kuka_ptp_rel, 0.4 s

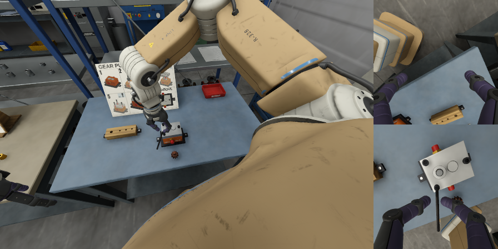R joints 113 12 -125 103 -60 12 -37, 391 -177 142, 5 -7 -100, -83 -56 -1, 16, tips 0 -16 146, 0 16 146. L joints 114 29 -116 102 -71 17 12, 401 236 191, 1 -2 -100, 86 50 0, 97, tips 0 57 146, 0 -56 146. Torso joints 596. Base. Head -41 52. Camera 74 -49 598, 46 -41 -79, -66 -75 0

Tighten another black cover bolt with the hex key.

R: PTP_REL {A1 0.00, A2 0.26, A3 -0.49, A4 -0.60, A5 0.26, A6 0.07, A7 -2.42}
R: GRIP(16.1)
L: GRIP(96.6)
